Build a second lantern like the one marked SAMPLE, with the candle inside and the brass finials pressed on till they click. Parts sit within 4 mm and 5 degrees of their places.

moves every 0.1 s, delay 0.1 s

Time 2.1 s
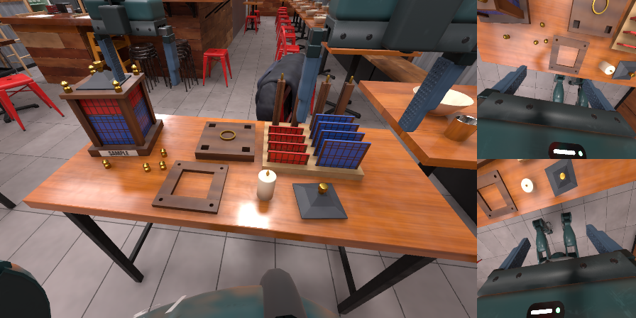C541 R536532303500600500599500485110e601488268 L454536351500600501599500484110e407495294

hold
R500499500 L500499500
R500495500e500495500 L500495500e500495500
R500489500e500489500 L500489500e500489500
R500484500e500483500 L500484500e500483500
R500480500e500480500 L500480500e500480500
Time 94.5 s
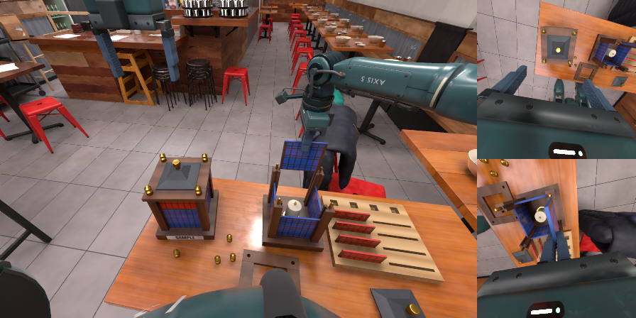C541 R547590361501600500509500600005e586526297 L454534351500600501599500485110e408494293

hold
R500500500
hold
R500502500
R500514500
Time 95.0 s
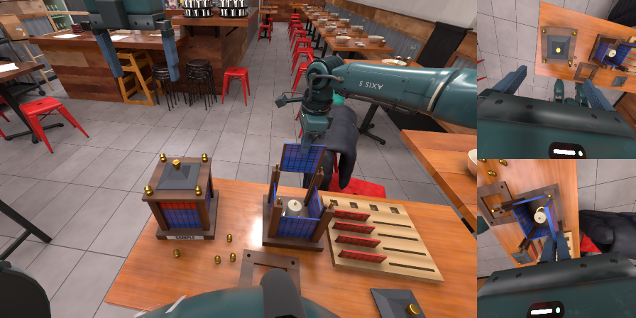C541 R547591361501600500509500600005e586526297 L454534351500600501599500485110e408494293

R500528501500500499500
R500542501
R500550501
R501552500
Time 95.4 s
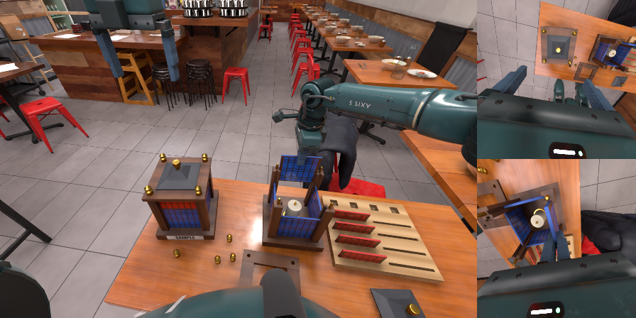C541 R547608361502600499509500600005e584535299 L454534351500600501599500485110e408494293

R501550500
R500544500
R500536500
R500525501
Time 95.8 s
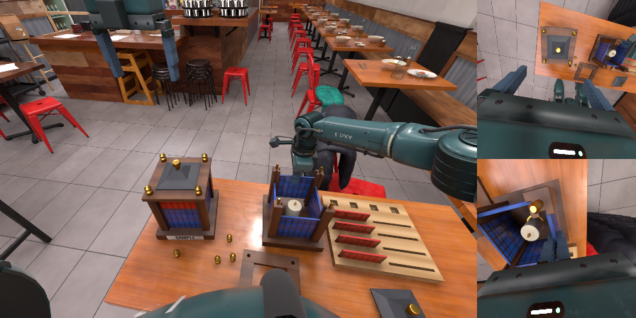C541 R547627361501600500509500600005e581546300 L454534351500600501599500485110e408494293

R500517500500500500513
R501508500
hold
hold
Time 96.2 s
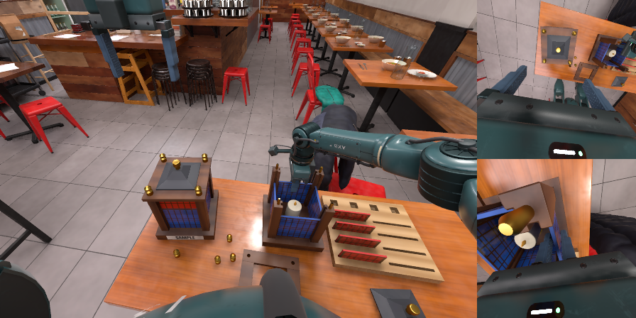C541 R547632361501600499509500600018e580549300 L454534351500600501599500485110e408494293

hold
R500500500
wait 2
R500485500
R500469499
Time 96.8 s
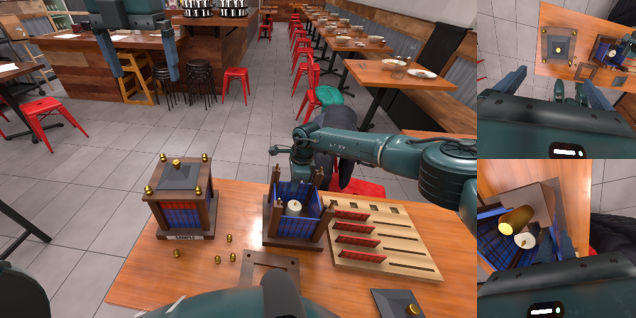C541 R547630361501600499509500600018e581547300 L454534351500600501599500485110e408494293

R501461497e512473498
R502463492e515473496
R506471483e522477492
R511482476500501500504e529482487
